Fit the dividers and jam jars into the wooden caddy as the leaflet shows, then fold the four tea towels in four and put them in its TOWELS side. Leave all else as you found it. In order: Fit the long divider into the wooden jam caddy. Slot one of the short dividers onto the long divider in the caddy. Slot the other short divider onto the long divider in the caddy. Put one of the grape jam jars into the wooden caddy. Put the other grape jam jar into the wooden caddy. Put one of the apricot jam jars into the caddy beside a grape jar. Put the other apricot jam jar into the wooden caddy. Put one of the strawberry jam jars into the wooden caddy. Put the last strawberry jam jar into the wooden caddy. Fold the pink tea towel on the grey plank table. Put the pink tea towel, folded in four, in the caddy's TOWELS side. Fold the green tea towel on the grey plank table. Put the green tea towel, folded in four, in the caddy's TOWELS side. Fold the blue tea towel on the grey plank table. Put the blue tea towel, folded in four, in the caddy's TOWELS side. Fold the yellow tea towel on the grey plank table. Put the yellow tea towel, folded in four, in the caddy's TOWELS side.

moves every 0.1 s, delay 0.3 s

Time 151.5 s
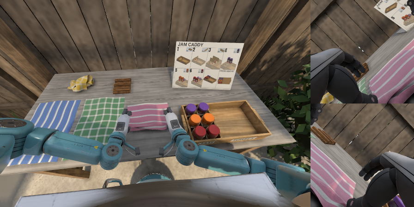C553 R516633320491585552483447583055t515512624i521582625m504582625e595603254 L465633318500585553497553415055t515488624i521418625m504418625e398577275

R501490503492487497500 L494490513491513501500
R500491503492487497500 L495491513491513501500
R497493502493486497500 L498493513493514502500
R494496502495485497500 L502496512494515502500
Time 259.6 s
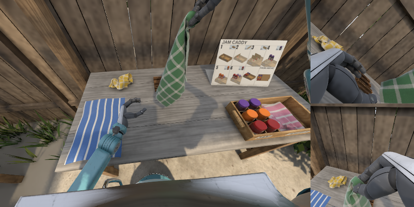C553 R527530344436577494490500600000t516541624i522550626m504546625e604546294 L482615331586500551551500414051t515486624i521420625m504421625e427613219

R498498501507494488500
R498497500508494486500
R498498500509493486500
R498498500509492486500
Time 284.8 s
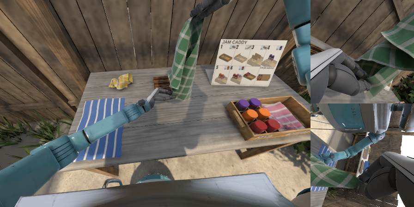C553 R530528346437569537448498415000t514543623i522548625m504546625e593536301 L522607339600505498498500400000t514459625i521448626m504452624e421597269

R503505497496518498500 L479492493500495508500
R502506497496518498500 L480493493500495508500
R502506497496518499500 L481492494500496508500e482492495
R502505497496517499500 L483491494499497508500e481488499
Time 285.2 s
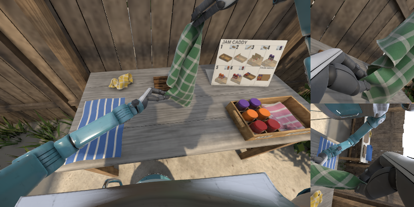C553 R531530345450573547428496431000t514543623i522548625m504546625e601539297 L513605337599516505505499400000t514459625i521448626m504452624e412597264

R502504498496517499500 L486490495499498509500e482485504
R502505498496518498500 L488490495499499509500
R502505498496518498500 L489489496499500509500
R502505498496518498500e508492493 L490489496499501509500
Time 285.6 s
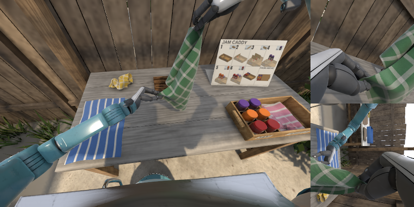C553 R533533344465577554413494452000t514543623i522549625m504546625e607540293 L504602334596527511512500401000t514459625i521448626m504452624e404594261

R502505498496518498500 L491490497499501510500
R502504498496518499500 L491490497499501510500
R502505498495518499500 L491489496499501509500
R502505499496518498500 L490489496499500509500
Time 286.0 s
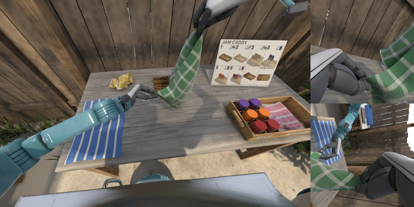C553 R534536344482581556403495476000t514543623i522549625m504546625e610538290 L500598332591540512512500401000t514459625i521448626m504452624e398588264

R501505499496518498500 L491489496498500510500
R501505498496518498500 L491489496498501510500
R503507498495518500500 L491489496499501510500
R504509498495518501500i496476487 L491490496499501509500e493480508
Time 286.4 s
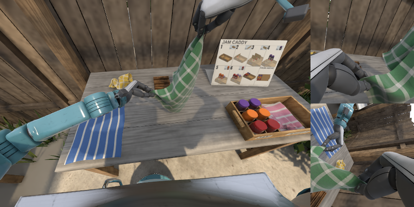C553 R536538343498584554400497502000t514543623i522549625m504546625e611536288 L495594331585552511512501401000t514459625i521448626m504452624e394580268

R506511497494517503500 L491490496499501509500
R507512496494516505500 L491489496499501510500
R507513496494516506500 L491489496499500510500
R507513497494516506500 L491489496498500510500
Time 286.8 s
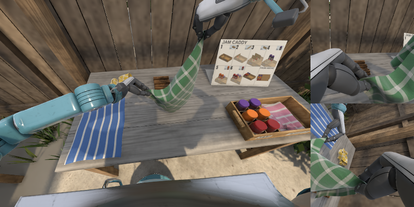C553 R537541342512587547404498528000t514543623i522549625m504545625e611534289 L491590329577563509511501401000t514459624i521448626m504452624e391573271

R507514497493517506500 L491490497498500509500
R507514496493517507500 L491490497499501509500
R508513496494516507500 L492490496499501510500
R508513496494516506500 L492491496499500510500
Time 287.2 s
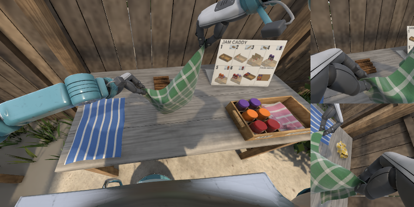C553 R540546340515592536413495550000t515543623i522549625m504545625e613535287 L487586328567574507510500401000t514459624i521448626m504452624e389565274

R508513497493516506500e506502494 L494492496499500510500
R508513497493517506500e506501494 L494493497499500510500
R508513496494517506500 L495493497499500510500
R508514496494516506500 L495493496499500509500
